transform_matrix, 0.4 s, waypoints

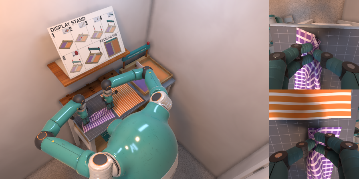R 385 -173 59, -5 0 -100, -98 19 5, 0, tips 0 -7 143, 12 8 146, -12 7 146. L 423 25 59, -5 1 -100, 98 -19 -5, 0, tips 0 7 142, 12 -11 145, -12 -9 145. Base. Camera -191 408 1270, 34 -53 -77, -78 -62 8
right matrix: -0.187 -0.981 -0.054 0.385 -0.982 0.188 0.004 -0.173 0.007 0.053 -0.999 0.059; gripper: 0.000; thumb: 0.000 -0.007 0.143; index: 0.012 0.008 0.146; middle: -0.012 0.007 0.146
left matrix: 0.193 0.980 -0.054 0.423 0.981 -0.193 0.011 0.025 0.000 -0.055 -0.998 0.059; gripper: 0.000; thumb: 0.000 0.007 0.142; index: 0.012 -0.011 0.145; middle: -0.012 -0.009 0.145
base: 0.000 0.000 0.000

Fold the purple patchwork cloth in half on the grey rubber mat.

right matrix: -0.188 -0.982 0.012 0.430 -0.982 0.188 -0.006 -0.182 0.004 -0.013 -1.000 0.028; thumb: 0.000 0.011 0.134; index: 0.012 -0.008 0.138; middle: -0.012 -0.009 0.138
left matrix: 0.193 0.981 0.007 0.468 0.981 -0.193 0.002 0.017 0.003 0.007 -1.000 0.029; thumb: 0.000 -0.009 0.134; index: 0.012 0.003 0.140; middle: -0.012 0.004 0.139
